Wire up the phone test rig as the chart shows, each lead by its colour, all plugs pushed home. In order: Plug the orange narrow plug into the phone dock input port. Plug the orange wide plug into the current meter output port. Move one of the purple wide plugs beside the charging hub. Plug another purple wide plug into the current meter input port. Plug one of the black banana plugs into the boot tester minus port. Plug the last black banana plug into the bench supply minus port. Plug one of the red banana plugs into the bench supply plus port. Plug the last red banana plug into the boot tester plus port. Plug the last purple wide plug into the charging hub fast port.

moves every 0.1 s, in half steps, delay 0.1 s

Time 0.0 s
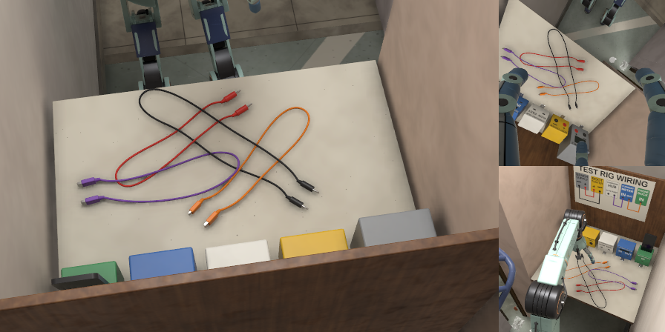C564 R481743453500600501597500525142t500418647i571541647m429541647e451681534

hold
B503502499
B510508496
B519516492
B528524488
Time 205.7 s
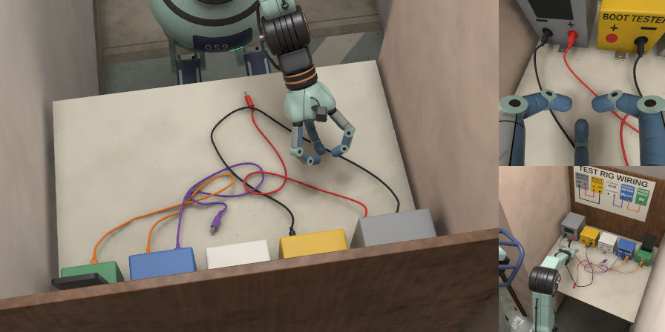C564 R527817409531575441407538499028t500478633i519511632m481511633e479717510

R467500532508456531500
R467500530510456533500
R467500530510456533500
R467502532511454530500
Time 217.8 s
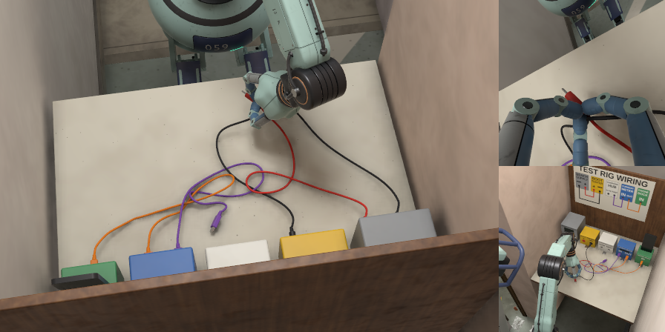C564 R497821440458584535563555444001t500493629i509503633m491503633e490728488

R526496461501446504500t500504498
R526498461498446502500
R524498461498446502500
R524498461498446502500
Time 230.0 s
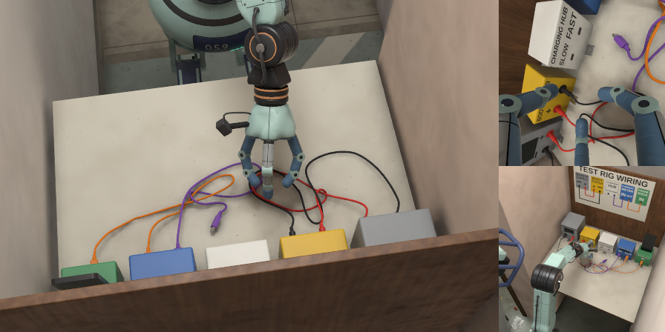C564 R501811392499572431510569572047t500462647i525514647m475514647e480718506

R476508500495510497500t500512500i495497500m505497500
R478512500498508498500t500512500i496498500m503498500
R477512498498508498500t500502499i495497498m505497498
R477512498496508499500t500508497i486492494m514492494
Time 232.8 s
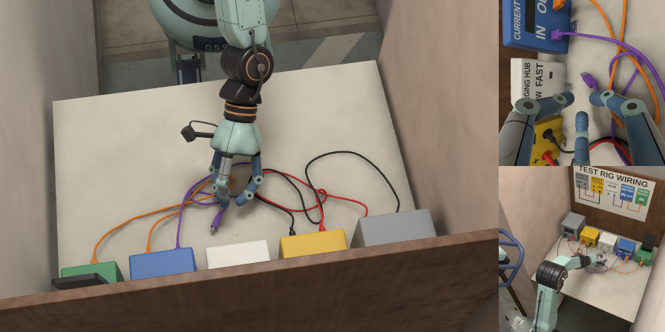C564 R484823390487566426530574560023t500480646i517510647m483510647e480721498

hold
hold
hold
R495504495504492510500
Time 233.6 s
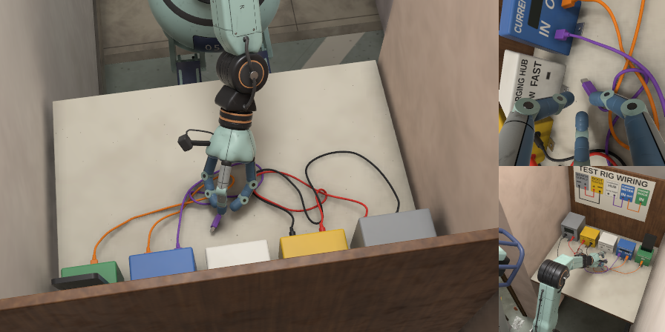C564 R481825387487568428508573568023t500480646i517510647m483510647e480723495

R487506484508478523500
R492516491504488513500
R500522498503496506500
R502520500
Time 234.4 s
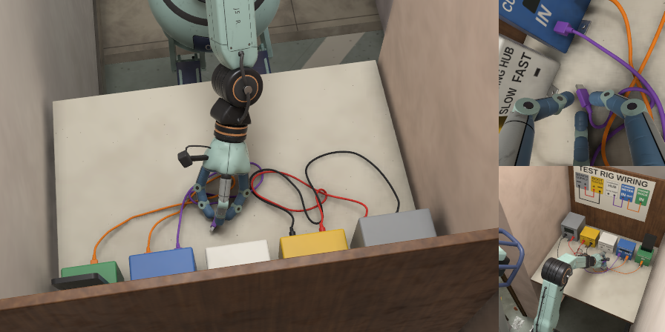C564 R479830385487570430493570571022t500480646i517510647m484508646e480725491

Rm499502501
Rt500504500i496497500m503500501
R500502500
R500504500t500504500i495497500m504499500
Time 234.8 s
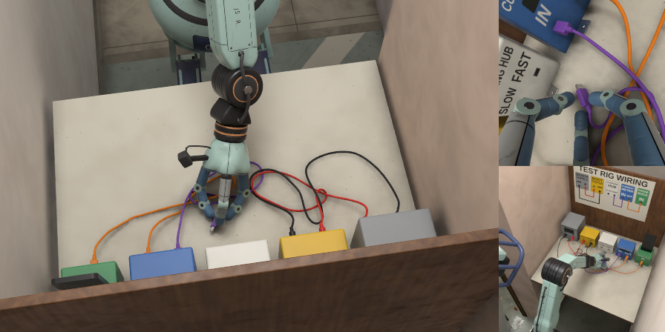C564 R479830385487570430493570571017t500483646i514508647m486507646e480725491

R500504498t500504500i495498500m505499500
R500504498t500504500i495498500m504499500
R500504498t500504501i499500500m504499501
R500504500t500504500m499502500
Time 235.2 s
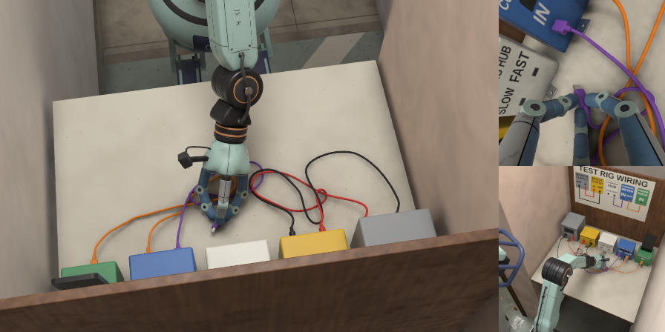C564 R479831385487570430493570571009t500487647i512506648m489504646e480725490

Rt500502499i494497498m504500499
Rt500506496i489494495m508497496
hold
Rt500506497
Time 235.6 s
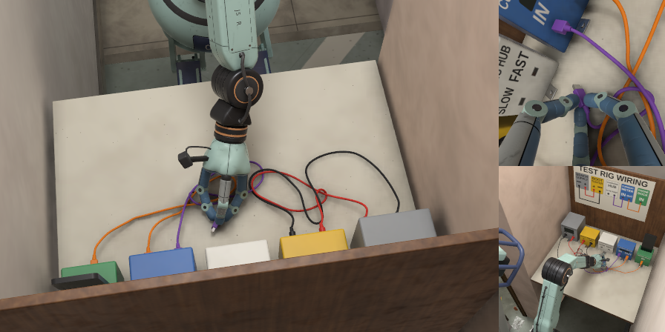C564 R479831385487570430493570571007t500488646i511505647m490504646e480725490

R500496500
R500488500
R500478498
R500470500
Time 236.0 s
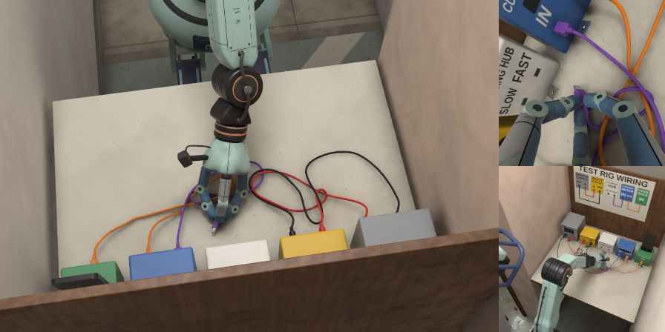C564 R479828385487570430493570571005t500490645i510505647m490504646e480725492

R500466500
R500464500
R500476500
hold
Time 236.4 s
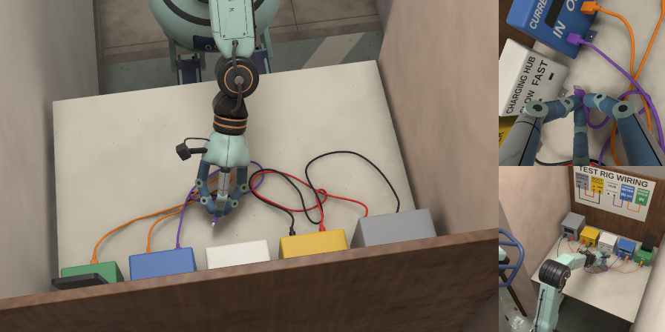C564 R479822385487570430493570571005t500490645i510505647m490504646e479722496

hold
hold
R500490500500496512500
R502480500501490528500
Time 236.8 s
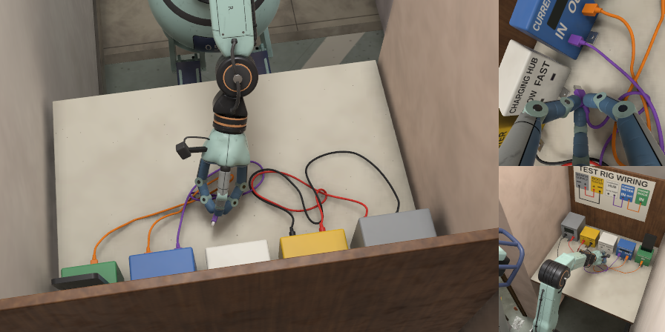C564 R479821385485570430490569571005t500490645i510505647m490504646e479722496

R504478499501486540500
R504484499500484549500
R504490499501482553500
R504494497501482553500
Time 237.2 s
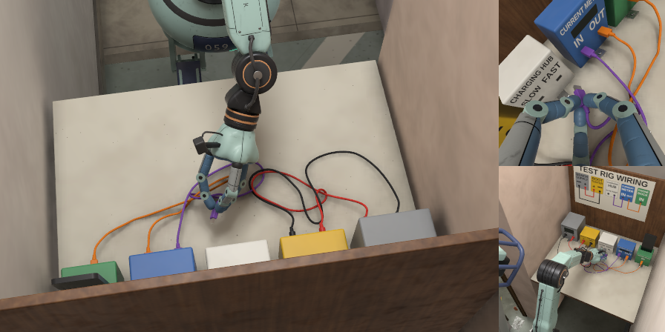C564 R479817385471563428459560568005t500490645i510505647m490504646e481723496

R503498495501482553500
R503502493501482553500
R505504493501482553500
R505508491501484551500
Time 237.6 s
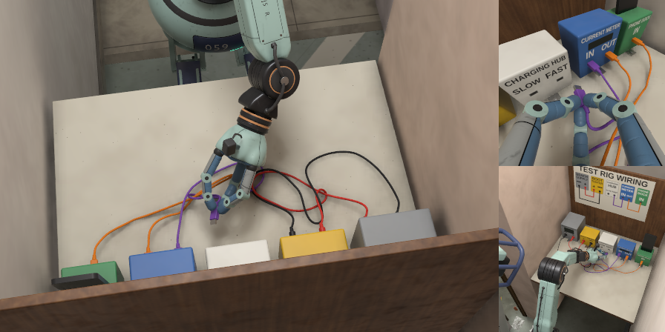C564 R480817383459549423430537561005t500490645i510505647m490504646e485725491

R504512489501482553500
R503518485501482553500
R504524479501482553500
R506528475501484551500
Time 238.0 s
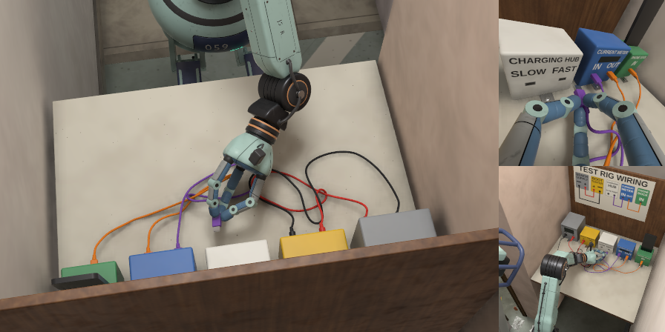C564 R480819381454535418415510552005t500490645i510505647m490504646e488730485

R504530475501486540500
R502526477501490526500
R502514486500494514500
hold
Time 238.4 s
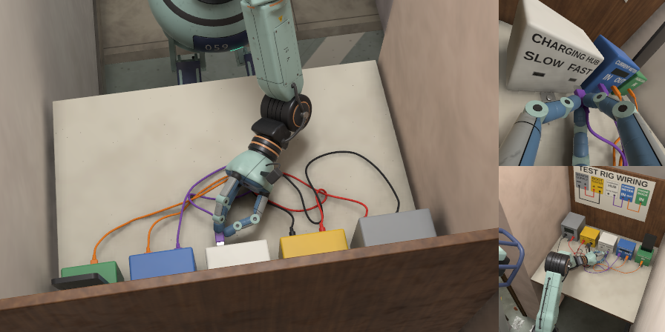C564 R481824375454523414411486544005t500490645i510504647m490504646e492738475

hold
hold
R501502494500502498500
R503502485502504498500
R503502485
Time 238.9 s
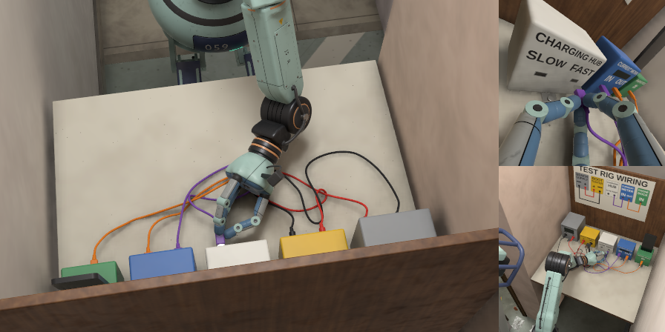C564 R482825374454523414411486544005t500490645i510504647m490504646e492739474

R501500492
R499498496
R501498496
R501500496
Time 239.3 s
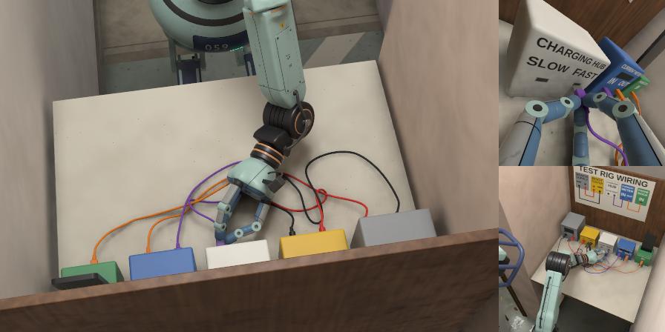C564 R482825372453524415412486545005t500490645i510504647m490504646e492740474

hold
R500500498
hold
hold
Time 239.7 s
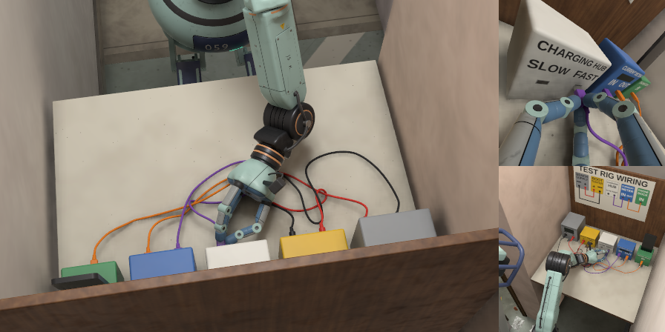C564 R482825372453524415412486545005t500490645i510505647m490504646e492740474

R498500500498498502500
R498502500498496502500t500507497i486494493m512495494
R496502499501494504500t500509495i483492490m515493491
R497500496501494504500
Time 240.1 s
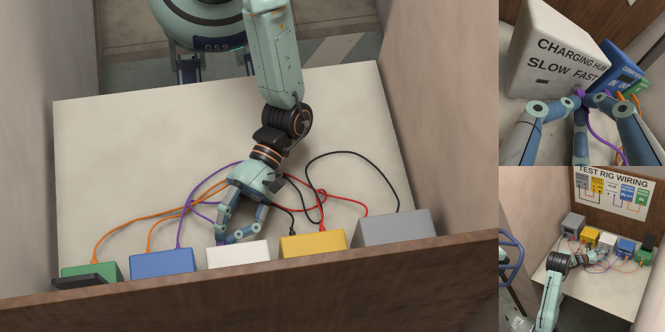C564 R482825372454523414411485543004t500491645i510505647m490503646e492740473

R499500494498496502500t500509496
R499500494m516493491
R501500492500498502500t500510495i482490488m518492489
R501500492t500511494i480489487m519491488
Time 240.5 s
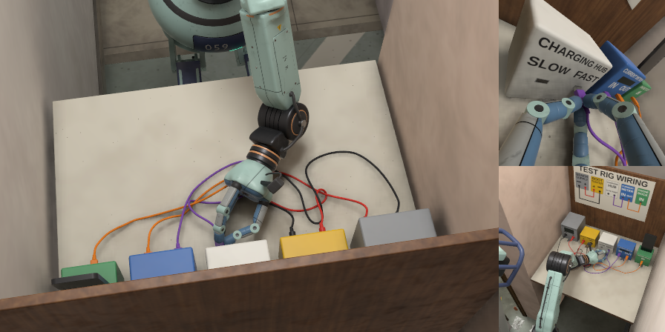C564 R481825371456521413410484541003t500492645i509505647m490504646e491740473

R500500490t500512493i478488485m521490486
R500500490
hold
hold
R500500490
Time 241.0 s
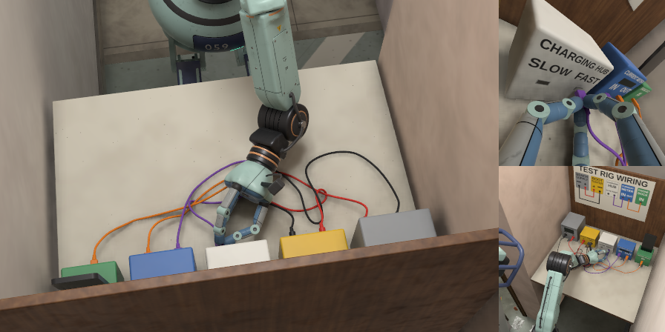C564 R482825371456522413410483541003t500493644i509505647m490504646e491741473

R502500487
R502500486
R502500486
hold
